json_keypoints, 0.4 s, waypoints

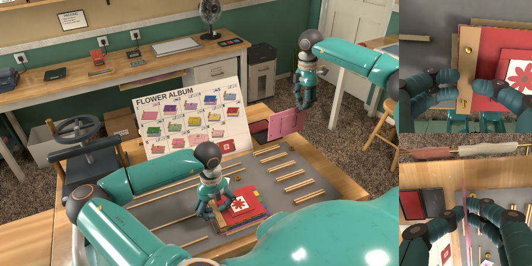R 566 -351 1077, 1 0 -100, -100 2 -1, 0, tips 0 -8 145, 12 7 146, -12 7 146. L 369 83 931, 0 -4 -100, 1 -100 4, 14, tips 0 16 129, 12 -14 130, -12 -15 130. Base. Camera -157 262 1638, 78 -23 -59, -35 -93 -10
{"right": {"points": [564.7, -350.8, 1197.2, 575.5, -351.5, 1077.2, 555.5, -351.1, 1077.1], "thumb": [0.0, -8.1, 144.6], "index": [11.5, 6.8, 146.3], "middle": [-11.5, 6.9, 146.2]}, "left": {"points": [368.6, 87.1, 1051.3, 369.3, 65.9, 932.0, 369.1, 99.5, 930.7], "thumb": [0.0, 15.9, 129.4], "index": [11.5, -14.4, 130.4], "middle": [-11.5, -15.0, 130.4]}, "base": [0.0, 0.0, 0.000]}

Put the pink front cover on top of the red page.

{"right": {"points": [564.9, -350.7, 1197.1, 575.7, -351.3, 1077.2, 555.7, -351.0, 1077.1], "thumb": [0.0, 13.1, 131.8], "index": [11.5, -10.2, 137.3], "middle": [-11.5, -12.0, 136.2]}, "left": {"points": [369.7, 86.6, 1048.8, 370.6, 66.7, 929.5, 370.4, 97.6, 928.3], "thumb": [0.0, 14.4, 128.3], "index": [11.5, -12.6, 129.5], "middle": [-11.5, -14.1, 129.7]}, "base": [-0.1, 0.2, 0.000]}
